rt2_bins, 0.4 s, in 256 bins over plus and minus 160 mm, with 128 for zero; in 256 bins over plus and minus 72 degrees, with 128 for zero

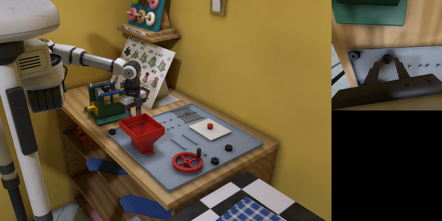R 622 68 49, 0 0 -100, 100 6 0, 42. Base. Camera -77 -887 693, 61 65 -46, 73 -68 1

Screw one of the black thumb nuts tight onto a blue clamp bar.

0 128 128 110 128 128 134 158 128 128 128
